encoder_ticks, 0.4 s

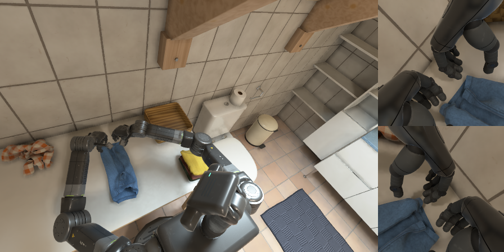R joints 79 4 -77 63 54 -57 32, 616 98 60, 0 8 -100, 87 50 4, 39, tips 15 19 124, 21 74 125, 4 74 125, -12 74 122, -28 77 109. L joints 55 29 -33 80 54 -73 -4, 620 187 60, 0 -8 -100, -86 50 -4, 39, tips 15 -20 124, 21 -74 125, 4 -74 125, -12 -75 122, -28 -77 109. Torso joints 248. Base. Camera 30 235 994, 45 -47 -76, -48 -84 23
2944,2093,1177,2768,2661,1396,2417,39,15,19,124,21,74,125,4,74,125,-12,74,122,-28,77,109,2676,2377,1671,2954,2664,1218,2001,39,15,-20,124,21,-74,125,4,-74,125,-12,-75,122,-28,-77,109,248,0,0,2048

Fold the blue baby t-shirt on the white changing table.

2937,2089,1177,2763,2655,1402,2426,40,15,19,124,21,73,125,4,73,125,-12,74,122,-28,77,109,2674,2375,1669,2949,2662,1219,2005,39,15,-20,124,21,-73,125,4,-74,125,-12,-74,122,-28,-76,109,248,0,0,2048
